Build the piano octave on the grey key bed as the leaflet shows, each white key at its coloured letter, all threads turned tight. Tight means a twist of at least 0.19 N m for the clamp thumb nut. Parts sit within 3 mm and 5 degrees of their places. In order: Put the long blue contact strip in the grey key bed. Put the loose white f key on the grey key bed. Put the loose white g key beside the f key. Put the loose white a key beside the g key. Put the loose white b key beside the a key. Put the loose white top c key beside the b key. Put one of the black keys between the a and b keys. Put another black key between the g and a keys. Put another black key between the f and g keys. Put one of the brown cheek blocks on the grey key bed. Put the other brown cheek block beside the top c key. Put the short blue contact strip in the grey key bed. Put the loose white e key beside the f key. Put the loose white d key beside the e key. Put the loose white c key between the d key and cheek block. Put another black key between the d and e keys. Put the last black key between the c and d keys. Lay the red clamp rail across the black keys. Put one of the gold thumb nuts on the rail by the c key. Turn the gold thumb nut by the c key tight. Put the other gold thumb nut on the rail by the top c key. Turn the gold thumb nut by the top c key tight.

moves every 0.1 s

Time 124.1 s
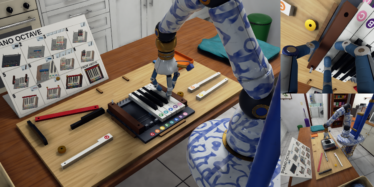C536 R523673494505600503425506435038t500472647i523514646m477514646e546556436

R499499500i503500501
hold
R500500500i501500500
hold
Ri499500500
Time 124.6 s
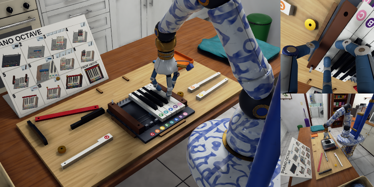C536 R522672494505600503425506435040t500472647i524514647m476514646e545557436

hold
hold
R500496501
R500490503
R499486510501500500500
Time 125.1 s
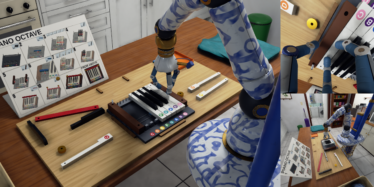C536 R522669495505600503425506435040t500472647i524514647m476514647e546556435

R497485519501501499500t500503499i499499500m501500500
R495486530501501498500
R494489541502501498500t500506498i494497498m505497498
R493494549502502498500t500503500i497499500m502498500
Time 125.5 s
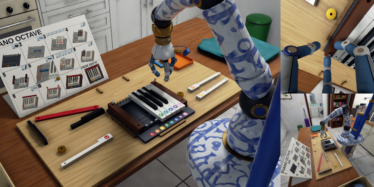C536 R521664510508600505424509436033t500476646i521512646m478513646e542559440

R491497554502502498500t500501500i497499499m502498499
R491500556503502498500t500498501i501501501m498501501e476528532
R492502556503502498500t500500501i499499500m501500500e479531534
R491505556503502498500t500504499i495497499m505498499e484534537
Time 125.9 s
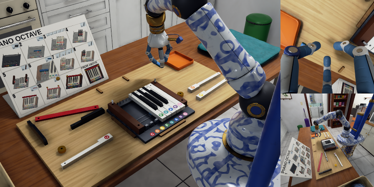C536 R518664535512599507422514439032t500476647i520512646m479512646e533571455

R491508556503502499500t500501500i500499500m501499500e489538540
R492513551504502499500m500500501
R493517545
R494520535503501500500i501501501
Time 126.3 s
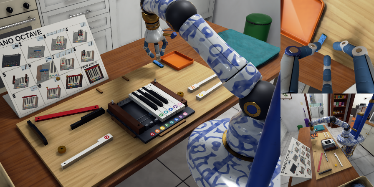C536 R515671556515598509421517441031t500477646i520511646m480512647e530589473

R496523524
R498520513502500500500
R499514505
R499508501
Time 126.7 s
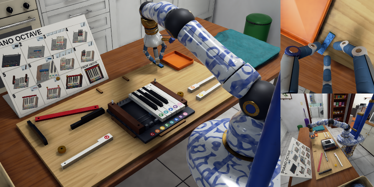C536 R515678561515598511421519442031t500476646i520512647m479512647e530598479

hold
R500500500
hold
hold
R500502500
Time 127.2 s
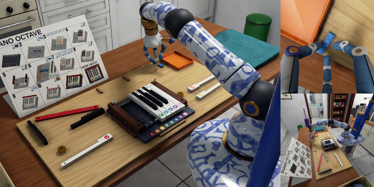C536 R515679561515598511421519442031t500476646i520512647m479512647e530598479

R499505500
R499507499
R500507500
R500505500
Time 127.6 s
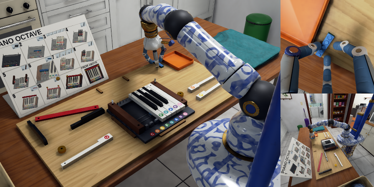C536 R514681561515598511421519442031t500476646i520512647m479512647e530599479

R500503500
R498501498
R496500497
R494500496
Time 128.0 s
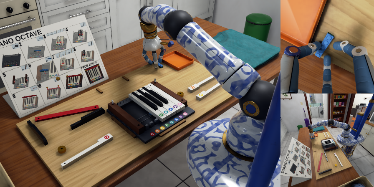C536 R513682560515598511421519442032t500476647i520512647m479512647e529599479

R494500495t500501500
R496500496
hold
Rt500502500
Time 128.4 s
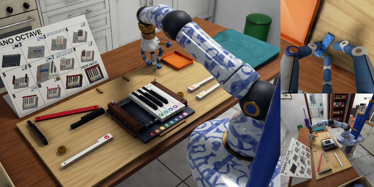C536 R512682559515598511421519442031t500476647i520512647m479512647e528599478

R500500500
hold
R501501501497500502500
R503501502494500507500
R503502503493500510500
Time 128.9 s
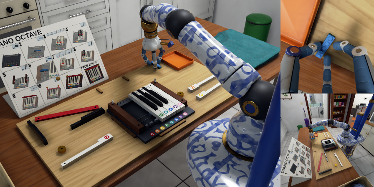C536 R512683560508599506420510441031t500477647i520512647m479512647e531599481

R504502503492500510500
R503501502494500507500
Rt500499500
hold
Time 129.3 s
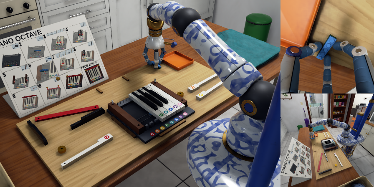C536 R513683560500600499419500441030t500477647i520512647m479512647e536599485

Rt500502500i499499500m501499500
Rt500506500i495497500m505497500
hold
Rt500506500i495497500m505497500
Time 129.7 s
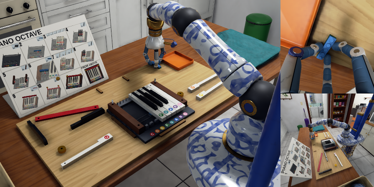C536 R513683560500600500419500441025t500481647i517510647m482511647e536599485

Rt500502499i498499499m502499499
Rt500505497i494496497m505496497
Rt500506497i493495496m506496497
Rm506496497
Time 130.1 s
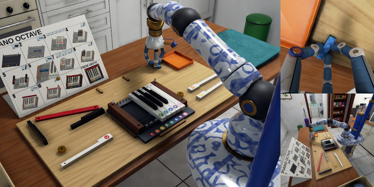C536 R513683560500600499419500441019t500481647i513509646m486510646e536599485

Ri497496498m503496498
Ri499496499m501496499
hold
hold
R500497500
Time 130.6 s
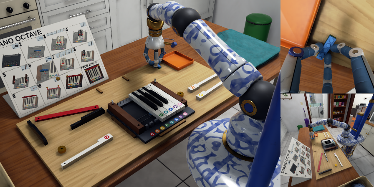C536 R513683560500600500419500441018t500481647i513509646m486509646e536599485

R500493499i500495499m500495499
R500486496500502500500
R499479491500504500500e496486489
R498475481500508500500
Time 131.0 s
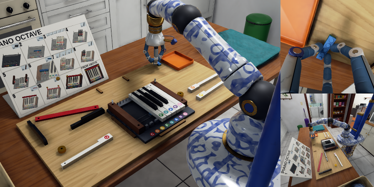C536 R513679559500600500418500443019t500481647i513509646m486509646e536595482

R497475470500513499500
R496477460500518499500
R494481452501521500500
R494485446501523500500
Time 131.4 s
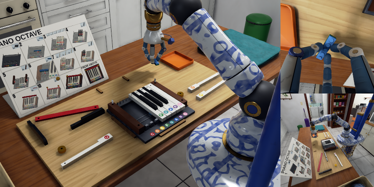C536 R510667542500600501406501466019t500481647i513509646m486509646e532580467

R494489444500524499500e495472451
R494493443500525499500t500508497e496478452
R493495444500525499500
R494496444500524499500
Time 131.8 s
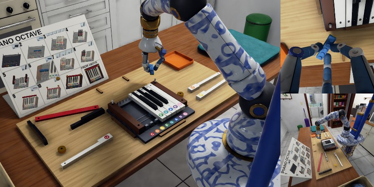C536 R506664517501600503400501502018t500481647i513509646m486509646e531568445

R493498444500524500500
R493500443500525500500e507487457
R494500443500525499500e507491457
R493501444501524499500e509492459
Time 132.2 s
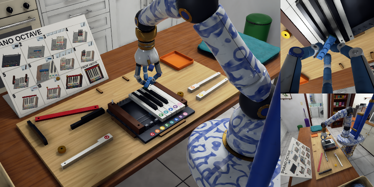C536 R503663493502600504408500539018t500481647i513509646m486509646e534562426

R493503445501524500500e511494461
R494505448501523500500e510497464
R495508453500520500500e507501468
R496511462500516500500
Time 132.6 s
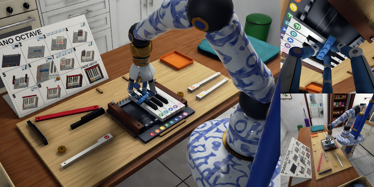C536 R500665472503600506424498565018t500481647i513509646m486509646e538561410

R497513472500512500500
R498513483500508500500
R499512493500504500500
R500507498
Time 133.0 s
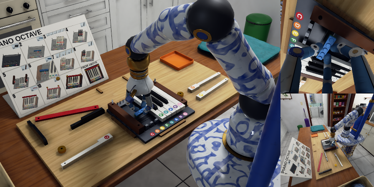C536 R498671462504600506436497577018t500481647i513509646m486509646e537563404

R500503499
hold
hold
R499502502
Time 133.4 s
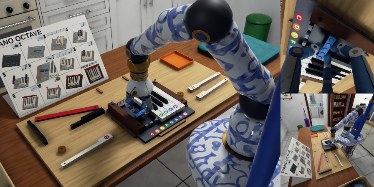C536 R498672461504600506436498577018t500481647i513509646m486509646e536563404

R499505503500499501500
R499508503
R500509501
R500509500
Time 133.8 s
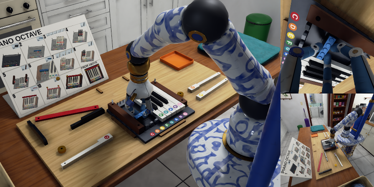C536 R498675462503600506435497576018t500481647i513509646m486509646e534564405

R500508500
R501506500
R501504501
R501503500
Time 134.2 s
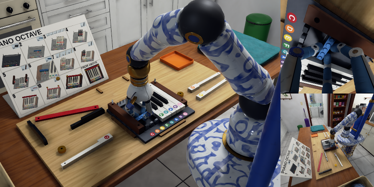C536 R498678462503600506435497576018t500481647i513509646m486509646e533565406

R501502499
R500502499
R499502498
hold
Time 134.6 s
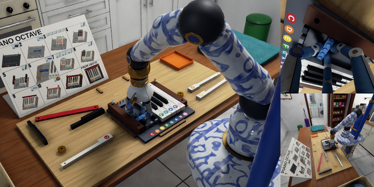C536 R498678462502600506435497576018t500481647i512509645m486509646e533565406

R499501499499500500500t500506497i498497498m503497498
R499502500498500500500
R499502500497500500500
R500501500497500499500
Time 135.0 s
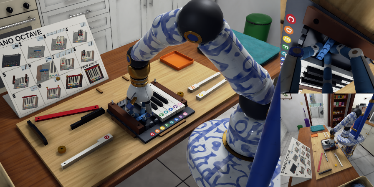C536 R498679462502600504436498576016t500481647i510509644m487509645e532565407

R501501500498499499500
hold
R500501499499500500500
hold
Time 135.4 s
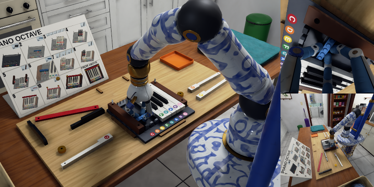C536 R498679462502600502435500576016t500481647i510509644m488509645e532565409

hold
Rt500505499i500497500m501498500
Rt500502500i500499500m500499500
Rt500499500i501500500m499500500
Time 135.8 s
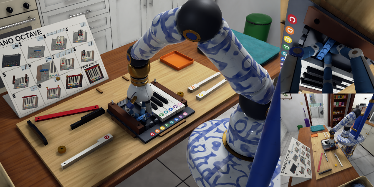C536 R498679462502600501435500576017t500481647i510510645m487509645e532565409

Ri502501500m499501500
Rt500498499i503501500m498501500
R500500500
Rm497501500
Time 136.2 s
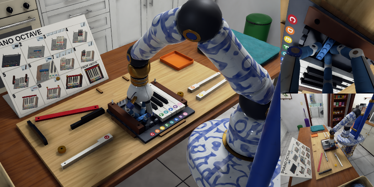C536 R498679462502600501435500576018t500478647i509510643m488510645e532565409

Ri504501501
Ri505502501m496501500
Ri506502502
Rm495502501
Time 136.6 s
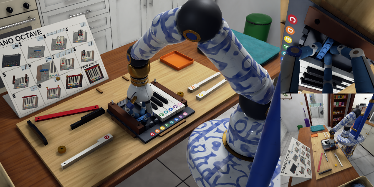C536 R498679462502600501435500576019t500478647i509510643m488510644e532565409

Ri507502502
R500499501i508502502m494502502
hold
R499500500i508502502m493502502
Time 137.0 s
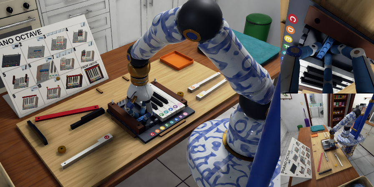C536 R498679462502600501435500576020t500478647i511511643m487510644e532565409

Rm493502503
Ri508502503m493502503
R500500500m493502503
R500495500i509501503
R501489501i509501503m493502502
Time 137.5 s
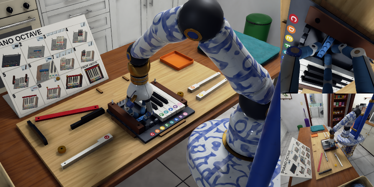C536 R498678462502600501435500576023t500478647i513512644m485511645e533564409

R504482503e509494497
R509476506i501500501m499500500
R520477514m502499500
R531481522500499500500i498499500
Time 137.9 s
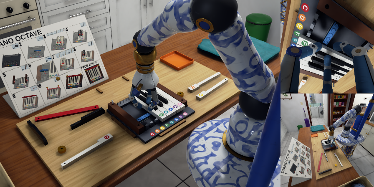C536 R502668465502600502435500576029t500478647i519512647m480512647e540560409

R539487527i499499500m501499500
R543492530499499500500i500499500e518488519
R545495532e515491520
R546497533500499499500i501500500e513493521
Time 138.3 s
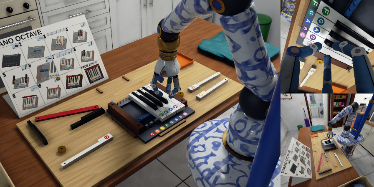C536 R521664477501600500434500575027t500478647i518511647m482511647e549554417

R546499532500499499500e511494521
R546500533500499500500e508496521
R547501533e505499522
R546502533501499500500e501501524
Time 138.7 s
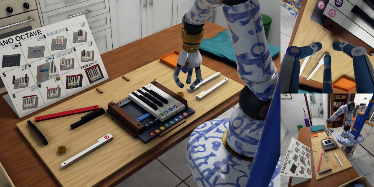C536 R545664492500600500433500574027t500478647i519511647m482511647e554552427

R546504533501498500500
R545507533
R540511530
R535514526500499499500
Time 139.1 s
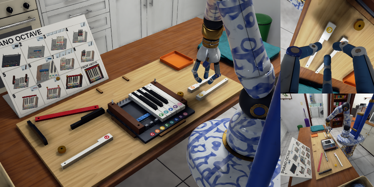C536 R564668505500600499431500573027t500478647i519511647m482511647e553554441

R527518519
R518519513
R510516506501500500500
R504511503
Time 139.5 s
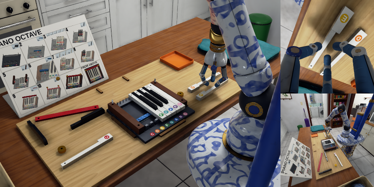C536 R571675510500600499431500572027t500478647i519511647m482511647e552558452

R501505501
hold
hold
R501505500
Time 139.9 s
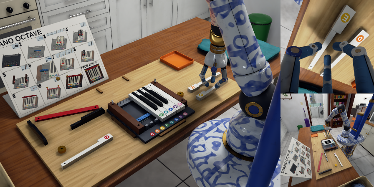C536 R571676510500600500431500572027t500478647i519511647m482511647e551559453

R501509500501500499500e494505504
R501510500
R500509500
R500507500
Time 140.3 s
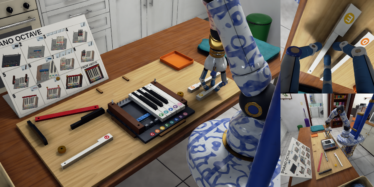C536 R571680510501600500431500572027t500478647i519511647m482511647e550561455

R499504500
R500501500
hold
Rt500503500i498498500m502498500
Rt500505500i496497500m504497500
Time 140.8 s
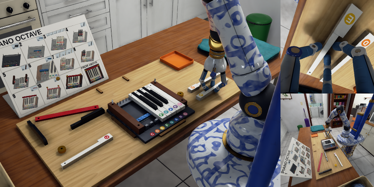C536 R571682510501600500431500572027t500479647i519511647m482511647e549561456

Rt500505500m504497500
Rt500505500i495498500m505497500
Rt500500499i495497500m505497500
Rt500502499i498498499m503498499
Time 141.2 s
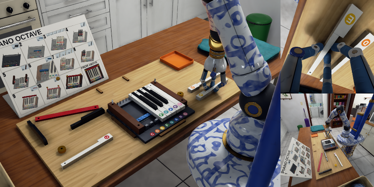C536 R571681510501600500431500572018t500482647i514509647m486508648e549561456

Rt500506497i495496496m506496496
Rt500509496i494495495m506495495
hold
Rt500509497i496495498m504495498
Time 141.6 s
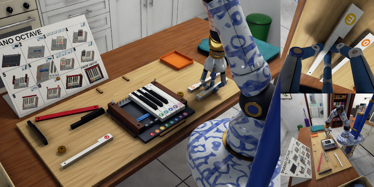C536 R571682510501600500431500572014t500483646i512508645m489508645e549561456

Rt500507497i494496497m505496497
hold
hold
R500495500
R498490499500499500500
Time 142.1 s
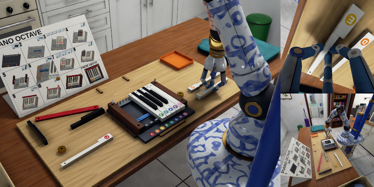C536 R571681510501600500431500572011t500483646i508508644m491508644e550561455

R494484496500496500500
R487479492500492500500i499496499
R478477486500486499500
R468478480499480498500e508487467
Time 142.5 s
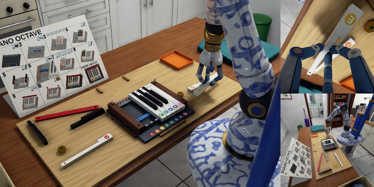C536 R563671506501600501420501560011t500483646i509508644m491508644e553556446

R459482474499475498500e509489467
R452486470499471498500e510490471
R450491469499469498500e508493477
R449494469499468498500e504497483
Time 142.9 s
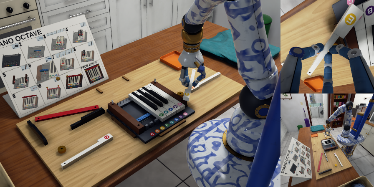C536 R542665493505600501402504518011t500483646i509508644m491508644e556551433

R448496469498468498500e498500486
R449497469498469498500e492502489
R448499469498468498500e487504490
R450500469497469499500e484506491
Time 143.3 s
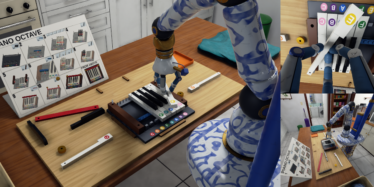C536 R519664480508600502405508470011t500483646i509508644m491508644e553552427

R453501471497471499500e482507492
R457502475498474499500e481508493
R466506480498479499500e482509495
R476510485498485500500
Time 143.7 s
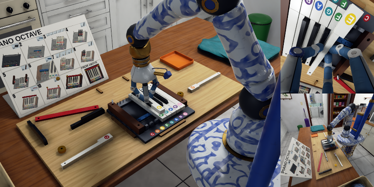C536 R501666470510599502422509438011t500483646i509508644m491508644e544556424

R487511493499492500500
R496510499
R500507500
hold
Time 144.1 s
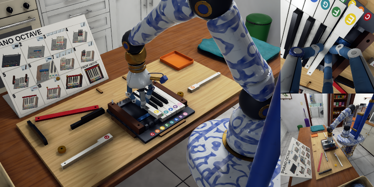C536 R499670469510599502425509435011t500483646i509508644m491508644e540558424

hold
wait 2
R500500501500500501500
R500502501
R500504500
